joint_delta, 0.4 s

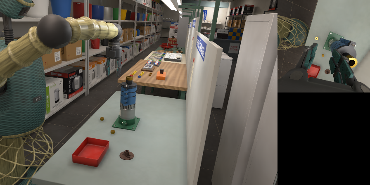R joints 121 3 89 98 120 87 -10, 520 263 1052, 1 0 -100, 97 23 1, 48. Torso joints 478. Base. Camera 1057 -873 1359, -30 90 -32, 94 33 7

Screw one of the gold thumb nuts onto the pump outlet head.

R450497454599437415530500 B500500500
